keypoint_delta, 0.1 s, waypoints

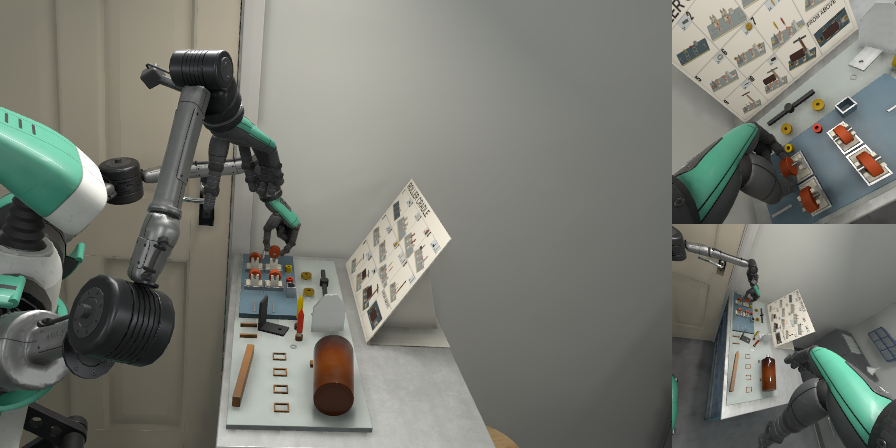R -119 344 997, 0 100 -1, 49 1 87, 96, tips 15 -12 123, 21 106 124, 4 106 125, -13 107 122, -28 104 102. L -82 703 1639, -24 97 -2, -97 -25 -9, 14, tips 15 -27 124, 15 -65 125, 7 -45 62, -10 -42 56, -22 -42 51. Base. Camera 1648, 4 35 93, 99 -10 0

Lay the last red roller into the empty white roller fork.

R499500499500501502503499501t500500500 L500499500513504501487497498t501487497i502512497m500500500r500501501l501501500
